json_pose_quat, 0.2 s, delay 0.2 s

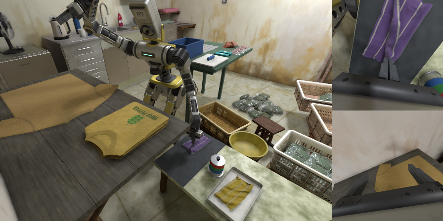R 515 -226 900, 81 -35 -46, -39 -92 1, 110. L 139 405 75, 0 0 -100, 4 100 0, 2. Base. Camera 1018 773 1003, -68 -47 -56, -56 83 -2
{"right": {"position": [0.515, -0.226, 0.900], "rotation": [0.108, 0.838, -0.168, 0.507], "gripper": 0.110}, "left": {"position": [0.139, 0.405, 0.075], "rotation": [0.001, 0.022, 1.000, 0.001], "gripper": 0.002}, "base": [0.000, 0.000, 0.000]}

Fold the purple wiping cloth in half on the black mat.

{"left": {"position": [0.154, 0.365, 0.057], "rotation": [0.000, 0.164, 0.986, 0.002], "gripper": 0.000}}
